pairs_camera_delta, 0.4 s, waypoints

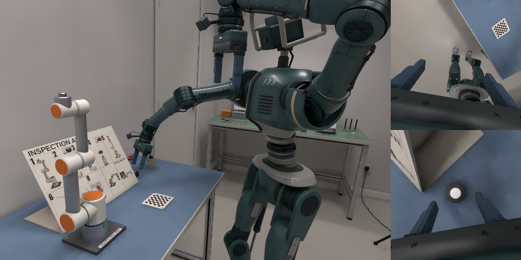R -298 177 1245, -31 95 2, -62 -21 75, 70. L 84 -136 659, -5 97 25, -31 -25 92, 110. Base. Camera 1348, 4 -97 -25

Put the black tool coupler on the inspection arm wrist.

R: position x=-13 y=+40 z=+3 rotation rx=+0.0 ry=+0.0 rz=-0.1 grip=-8 | L: position x=-2 y=+0 z=+1 | base forward=+0 left=+0 turn_left=+0.0
